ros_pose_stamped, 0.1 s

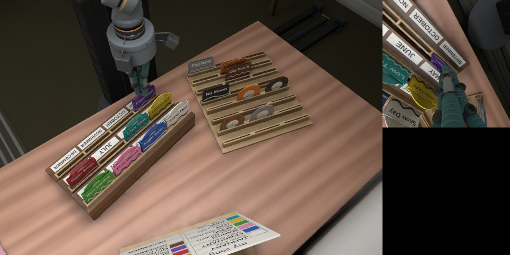R 408 -178 88, 0 1 -100, -98 -19 0, 6. Base. Camera 922 -416 764, -43 33 -84, 61 79 0
pose: {position: {x: 0.4084, y: -0.1781, z: 0.0883}, orientation: {x: -0.770, y: 0.638, z: 0.002, w: 0.002}}
gripper: {position: 0.0060}
base: {forward: 0.0000, left: 0.0000, turn_left: 0.000}

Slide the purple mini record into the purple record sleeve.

pose: {position: {x: 0.4091, y: -0.1793, z: 0.0873}, orientation: {x: -0.770, y: 0.638, z: 0.002, w: 0.002}}
gripper: {position: 0.0262}
